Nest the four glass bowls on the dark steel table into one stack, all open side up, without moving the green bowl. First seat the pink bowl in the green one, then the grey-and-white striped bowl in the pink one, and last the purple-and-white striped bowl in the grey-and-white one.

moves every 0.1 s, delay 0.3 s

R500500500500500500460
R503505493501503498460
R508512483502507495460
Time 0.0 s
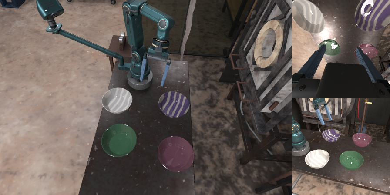C553 R511652385482591463596507473080

R513522470503514490488
R519530459504522485500
R522536452504528480500
R524539448502533476500
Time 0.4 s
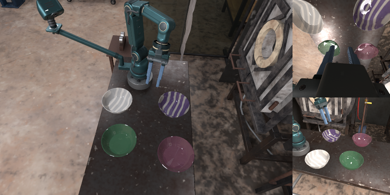C553 R513655381484593466594504467030

R525541446500535474500
R525541444498536474500
R524541445496535475500
R523540447494533477500
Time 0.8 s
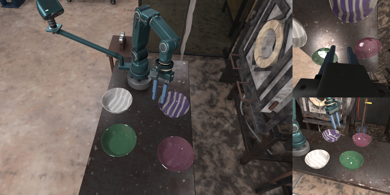C553 R520667366496596473577486438030

R520538454493528480500
R516535462494522485500
R511527473495515490500
R507516485497508494500
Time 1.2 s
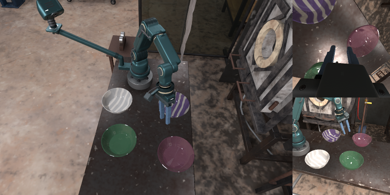C553 R527680349509594467545467417030

R503507493
hold
hold
hold
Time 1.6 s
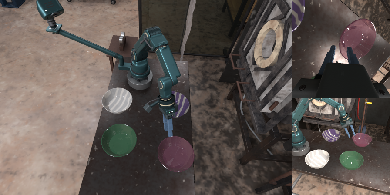C553 R530687342513592462530460414030

R502510497
R503520495
R504528492
R504529491
R504526491
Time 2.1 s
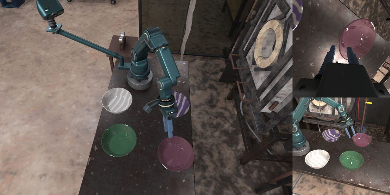C553 R530689341513592462530460414030

R503521492
R502514494
hold
hold
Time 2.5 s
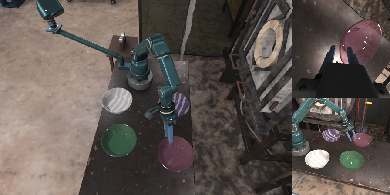C553 R531697339513592462530460414030

R500500500500500500470
R500500500
hold
hold
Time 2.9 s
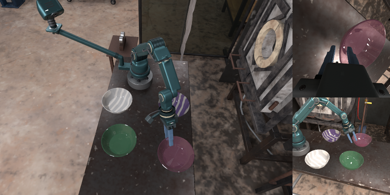C553 R532700338513592462530460414030

hold
hold
hold
hold
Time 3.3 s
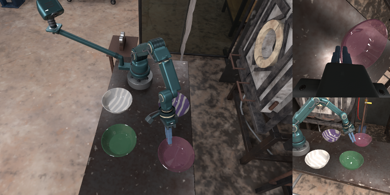C553 R532700338513592463530461413006

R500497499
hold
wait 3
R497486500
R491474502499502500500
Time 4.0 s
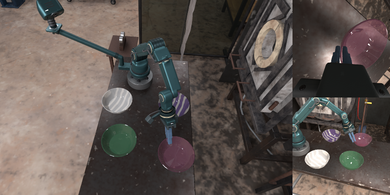C553 R532700338513592463530461413006

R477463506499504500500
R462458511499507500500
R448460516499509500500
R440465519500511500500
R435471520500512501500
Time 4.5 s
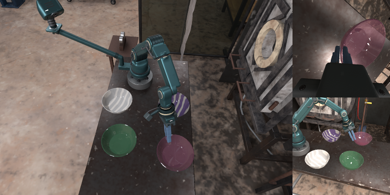C553 R528692339512592462528460413015

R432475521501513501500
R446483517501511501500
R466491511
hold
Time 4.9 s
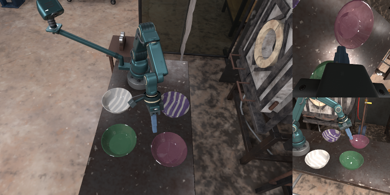C553 R509680344508591460518459411000

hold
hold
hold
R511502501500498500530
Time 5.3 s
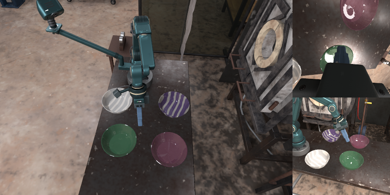C553 R499677348505591460511460409000

R524503502500496500500
R539507503500493500500
R548510504500491500500
R551514504500490499500
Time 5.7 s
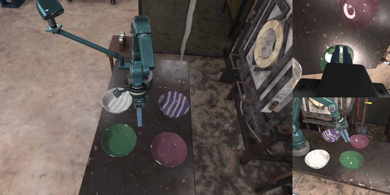C553 R501677348505592460513460409030

R549516503500490499500
R540520501500491499500
R531521499500493499500
R519516498
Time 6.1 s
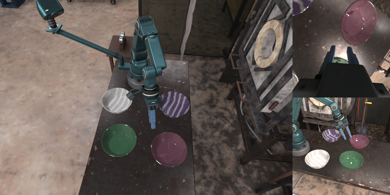C553 R516681349509592461521460411030

R510509499
hold
hold
hold
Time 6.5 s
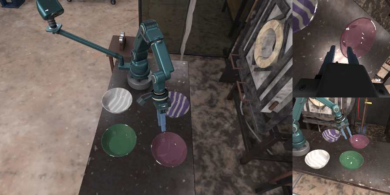C553 R524687349511592462527460412030

hold
hold
hold
R500501500
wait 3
R501511496
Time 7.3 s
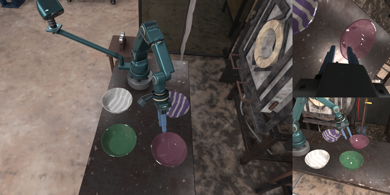C553 R524687349512591461526460412030

R502521492
R503529489
R503530488
R503527489
R503522490
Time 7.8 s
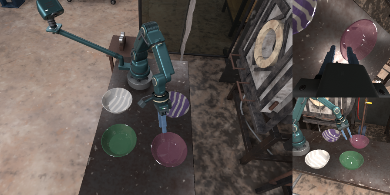C553 R524692347512592462526460412030

R502515494
hold
hold
R500501500500500500470
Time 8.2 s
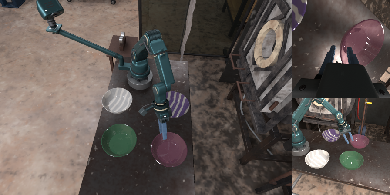C553 R525699344512592462527460412030

hold
hold
hold
R500500499500500500500
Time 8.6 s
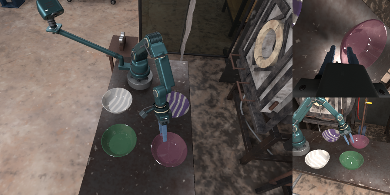C553 R526700343512591461527460412008

hold
hold
hold
R499490500
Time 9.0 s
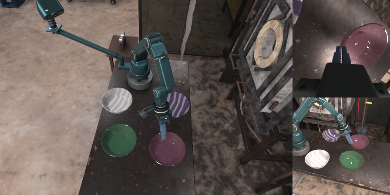C553 R525700343511592462527460412003

R498481500
R496472499
R494471500
R495477500
R497486500
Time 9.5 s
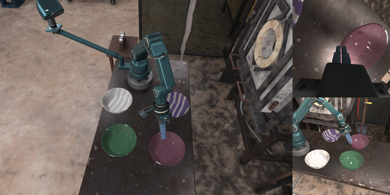C553 R525698343511592463527461412003

hold
hold
hold
hold
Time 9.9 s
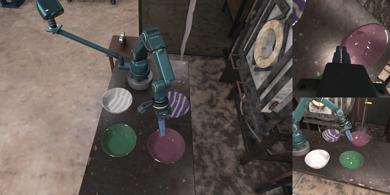C553 R524691344511592462527461412003

R495489501
R487479502499501500500
R472472505499504501500
R457471508499506501500
R445475512499509502500
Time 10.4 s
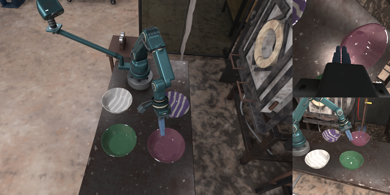C553 R523690344512592462527461412003

R438480513500510502500
R434486514500512503500
R433491514501512502500
R435496514501511502500
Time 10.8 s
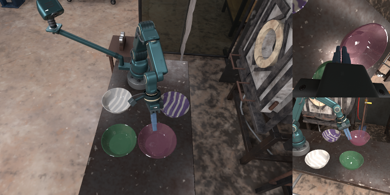C553 R510681346508592461521461410003

R439501513501510502500
R449507511500508502500
R461512508500506502500
R476511505
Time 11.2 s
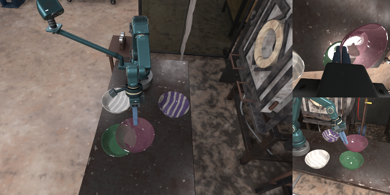C553 R489679351501593462511462408003

hold
R495502501
hold
hold
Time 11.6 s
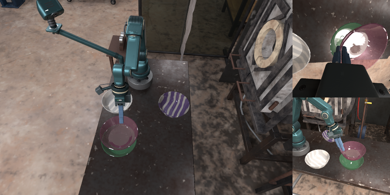C553 R477682353498593463505463407003

hold
R500512500500500500500
R500524500
R500531501501500500500
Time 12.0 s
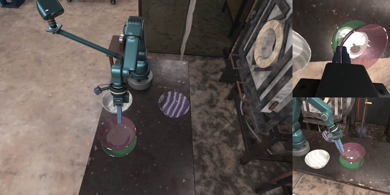C553 R476682353497593463505464407003

R500527501
R500518501
hold
hold
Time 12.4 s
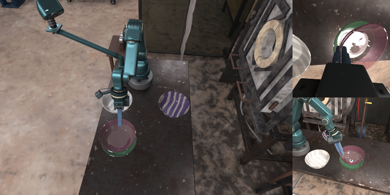C553 R476691354497594465505465406003

hold
hold
R500501499500500500527
hold
hold
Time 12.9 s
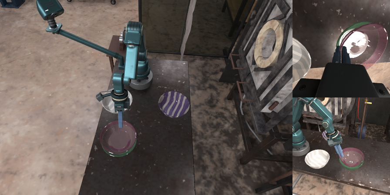C553 R476693354497594465505465406003

hold
hold
hold
R503492507500503500500
